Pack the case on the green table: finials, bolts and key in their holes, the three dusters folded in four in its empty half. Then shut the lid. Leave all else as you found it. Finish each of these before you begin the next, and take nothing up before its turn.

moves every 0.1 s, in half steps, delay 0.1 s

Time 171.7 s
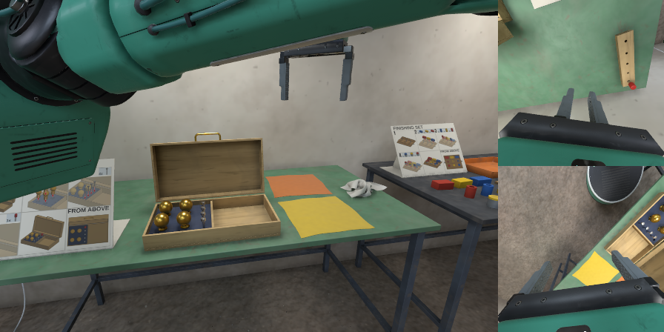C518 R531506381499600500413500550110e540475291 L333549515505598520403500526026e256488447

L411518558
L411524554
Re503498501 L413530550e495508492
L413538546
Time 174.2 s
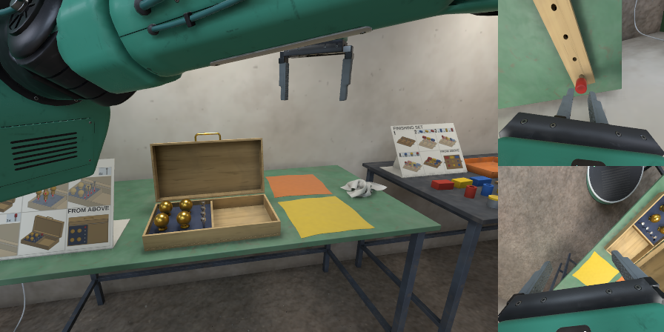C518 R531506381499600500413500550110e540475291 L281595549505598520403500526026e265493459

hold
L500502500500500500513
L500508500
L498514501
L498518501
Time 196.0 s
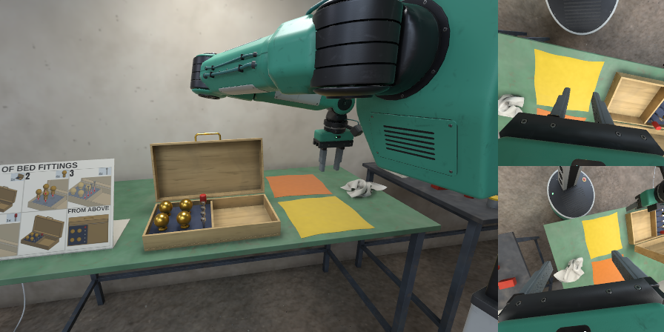C518 R639507475470592474405468498110e733474441 L564566440498600508402500482040e475492421

R419472473447552524500e490490514
R415462478438556522500e488486515
R413454486430558520500e486484516
R413446498422562519500e486494519
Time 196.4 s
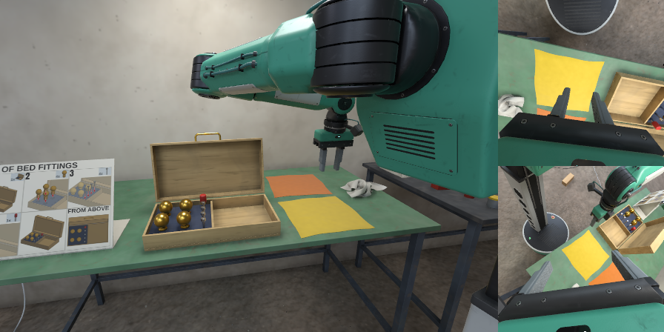C518 R622501471443571458420463547110e731471444 L564566440498600508402500482040e475493421

R416440513413564515500e485496521
R421438529403564512500e483496522
R426440547395566510500e480498524
R431446567388564507500e482496523
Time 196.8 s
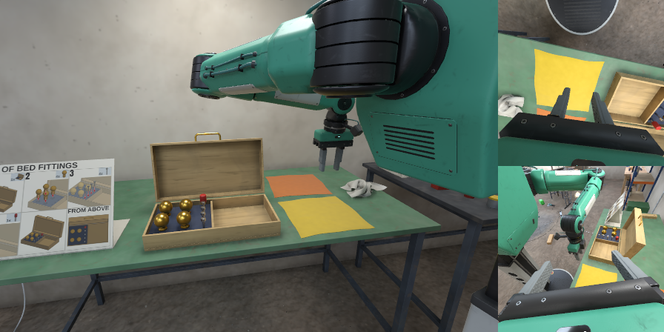C518 R605489475418535455454504588110e728471448 L564566440498600508402500482040e475493421

R437456584380564505500e478496526
R444474599371562501500
R450496605365558500500
R453518605365554500500
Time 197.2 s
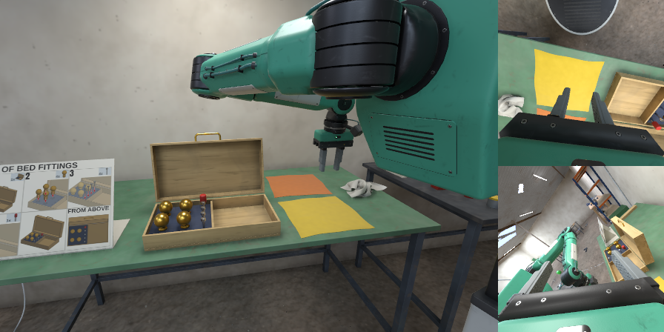C518 R592482494402504480490577563110e723470454 L564566440498600508402500482040e475493421

R453542594367548499500
R449562577370542497500e457504544
R444578561372538496500e454514548
R439588546378538494500e447514550
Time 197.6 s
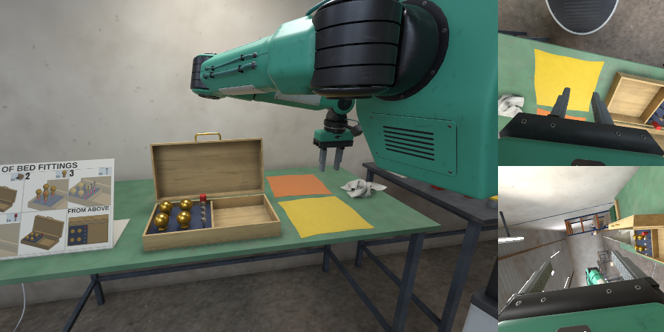C518 R582492513401502511500597474110e715471462 L564566440498600508402500482040e475492421

R439600534381540492500e440518552
R438612525387544489500
R441620523393550487500
R448624519403554481500e424530553
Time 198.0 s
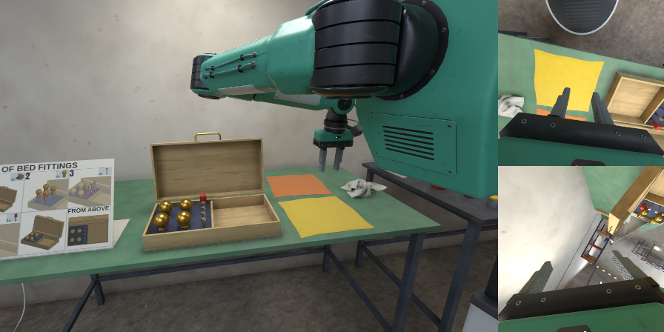C518 R570514520407526528486546412110e703475473 L564566440498600508402500482040e475492421

R462620515415554478500e421524547
R474608512430554476500e424522541
R486600504440552472500e430528535
R494588494447550472500e429524530
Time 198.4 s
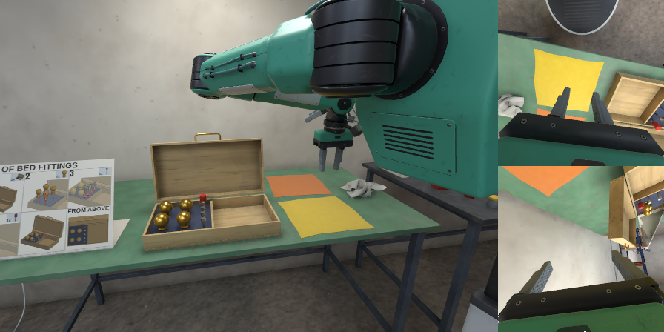C518 R562538524427558535454496411110e688481481 L564566440498600508402500482040e475492421

R499580487451548472500e432522527
R502572477457546473500e434524523
R504562469461542472500e439530520
R506556465466540472500e444532516
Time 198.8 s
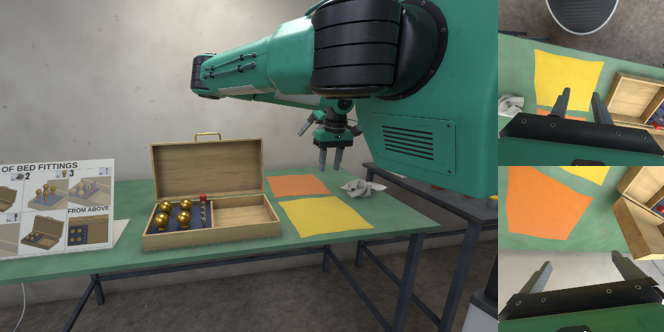C518 R562555521453582531425481436110e676486485 L564566440498600508402500482040e475493422

R509548461468536473500e445526514
R509542459472532475500e450524510
R508532460476530477500e453524508
R507526458479526478500e461526506
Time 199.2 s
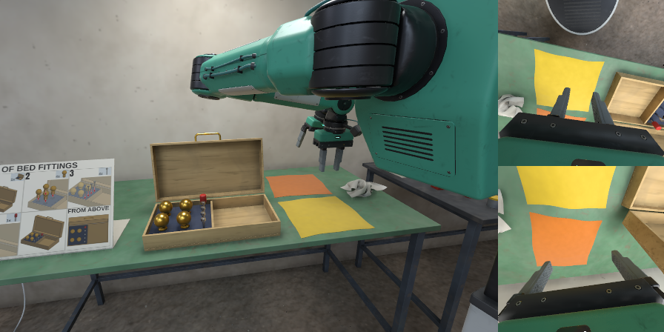C518 R564565513476595520409486461110e666491487 L564566440498600508402500482040e475492421

R508520460480522480500e463524505
R506514465484518482500e469520503
R505510471488516484500e471518502
R506508475490512488500
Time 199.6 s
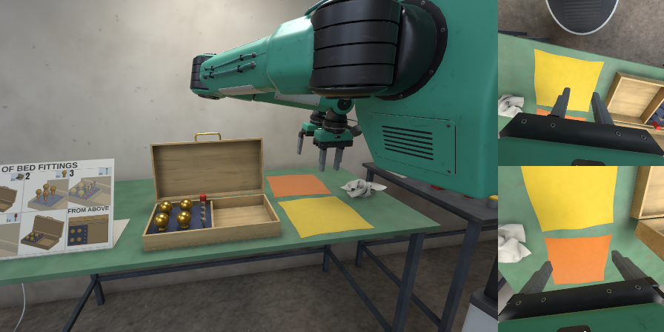C518 R566569506492599510403495477110e660495488 L564566440498600508402500482040e475492422

R504506481492508491500
R503502486497506495500
hold
hold
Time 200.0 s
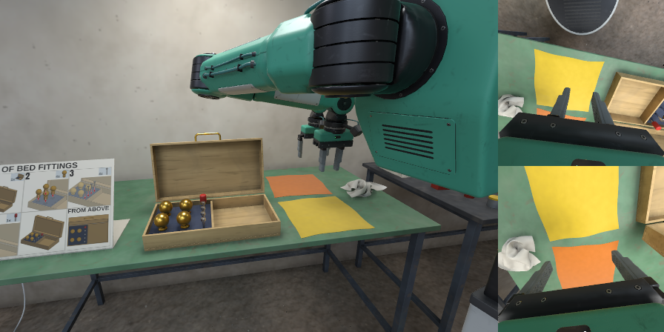C518 R566571503499600505401500483110e658496488 L564566440498600508402500482040e475492422

R499498498499500498500
hold
hold
R499510498500500500460 L503512498
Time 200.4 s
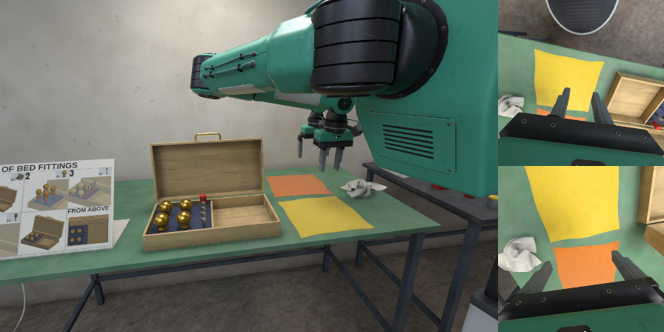C518 R566571503499600505401500483110e658496488 L564566440498600508402500482040e475492422

R498522497500500500460 L509528499
R498540497500500500460 L514546500497500499500
R496552498498500501467 L518558503494500499500
R497562499497500499500 L521570503
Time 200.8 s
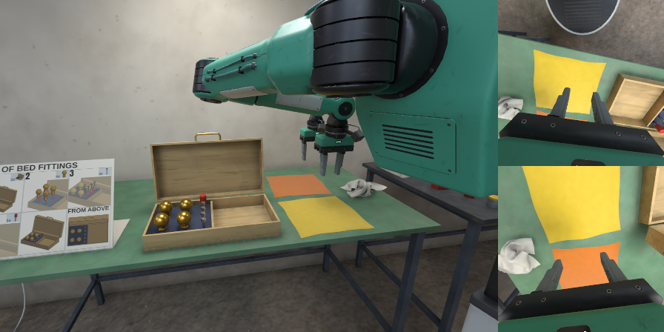C518 R566577503499600504401500483057e656500488 L566573440498600507402500482040e478499423

R496566500 L521578503497500499500
R494568499497498499500 L523580502496502498500e529550508
R493570497 L523580502496502498500
R496572498 L521580503497500499500
